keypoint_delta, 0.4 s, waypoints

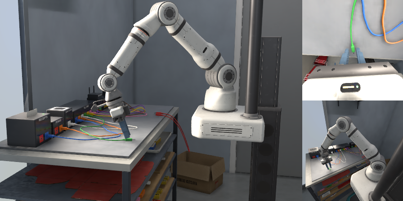R -97 395 1484, 34 94 -1, 1 1 100, 23. Base. Camera 434, 0 17 99, 100 0 0

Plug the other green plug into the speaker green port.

R500516501499500499499500499 B500500500
